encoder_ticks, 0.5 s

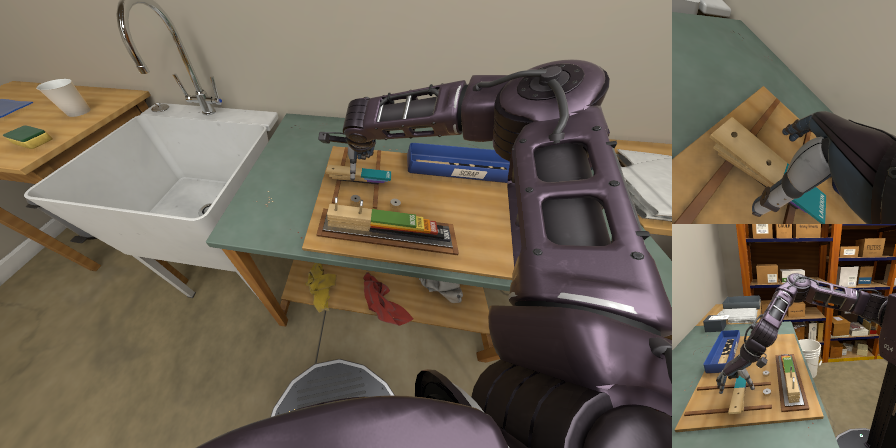R joints 110 30 -125 85 71 -59 85, 625 -158 912, 0 0 -100, 94 -34 -1, 81, tips 13 -9 104, 20 88 105, 5 88 105, -8 34 55, -18 33 50. Torso joints 589. Base. Camera 126 -15 1304, 61 -11 -79, -18 -98 0
3295,2386,631,3014,2850,1381,3011,81,13,-9,104,20,88,105,5,88,105,-8,34,55,-18,33,50,589,0,0,2048

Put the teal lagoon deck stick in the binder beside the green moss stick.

3279,2386,628,3021,2829,1387,3032,48,13,12,104,20,69,105,5,67,105,-8,34,55,-18,34,49,589,0,0,2048
